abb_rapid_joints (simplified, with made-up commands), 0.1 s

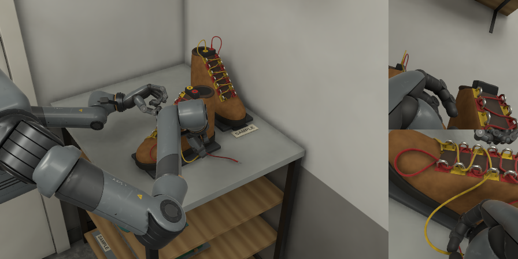R joints 35 42 -44 106 46 -67 -19, 595 -109 83, 23 -26 -94, 40 90 -16, 0, tips 16 38 107, 24 52 109, 6 44 68, -13 40 60. L joints 6 37 -32 101 21 9 65, 607 100 147, 39 -87 -31, -82 -18 -55, 3, tips 17 -32 108, 25 -60 109, 6 -43 74, -13 -40 66. Torso joints 664. Base. Camera -100 -944 951, 51 64 -58, 78 -62 0
T_ROB_R: MoveAbsJ [35.4,42.2,-43.7,106.3,46.5,-67.4,-18.6], v10, fine, tool0;
T_ROB_R: g_MoveTo 0.0;
T_ROB_R: Set_thumb [16.2,37.9,107.3];
T_ROB_R: Set_index [24.3,51.8,109.3];
T_ROB_R: Set_middle [5.6,43.6,68.4];
T_ROB_R: Set_ring [-13.3,40.5,60.2];
T_ROB_L: MoveAbsJ [6.4,36.7,-31.8,100.9,20.8,9.2,64.9], v10, fine, tool0;
T_ROB_L: g_MoveTo 3.2;
T_ROB_L: Set_thumb [16.9,-32.1,108.0];
T_ROB_L: Set_index [25.1,-60.0,109.0];
T_ROB_L: Set_middle [5.6,-43.5,74.3];
T_ROB_L: Set_ring [-13.1,-39.8,66.4];
Set_torso [664.0];
Set_base [0.0,0.0,0.0];

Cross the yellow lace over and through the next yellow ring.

T_ROB_R: MoveAbsJ [41.5,43.7,-45.4,104.9,57.4,-71.6,-34.3], v300, fine, tool0;
T_ROB_R: Set_thumb [17.8,41.3,105.9];
T_ROB_R: Set_index [24.3,47.7,107.0];
T_ROB_R: Set_middle [5.6,43.6,68.3];
T_ROB_R: Set_ring [-13.2,40.5,60.2];
T_ROB_L: Set_thumb [17.3,-31.7,107.9];
T_ROB_L: Set_index [24.9,-59.9,108.9];
T_ROB_L: Set_middle [5.6,-43.5,74.4];
T_ROB_L: Set_ring [-13.4,-39.8,66.5];
Set_base [-0.1,0.0,0.0];
